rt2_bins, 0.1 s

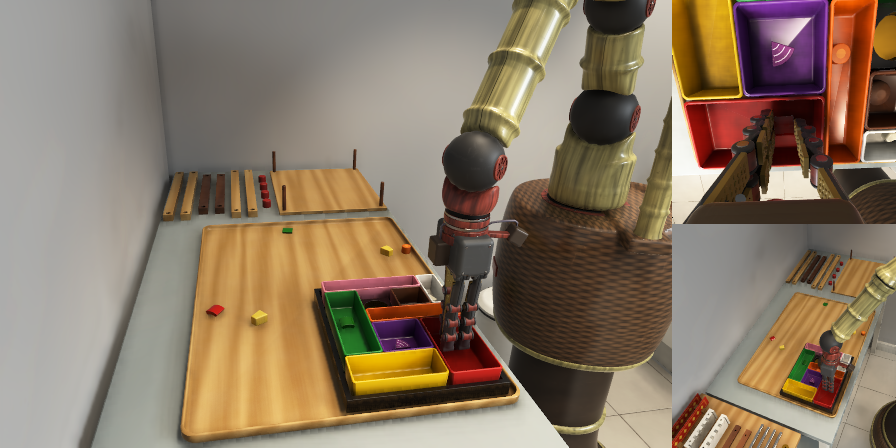R 336 457 906, 0 0 -100, 33 -94 0, 23. Base. Camera 422 1164 1379, 13 -91 -39, -99 -15 3

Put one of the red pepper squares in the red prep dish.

0 128 128 127 129 128 128 197 128 128 128
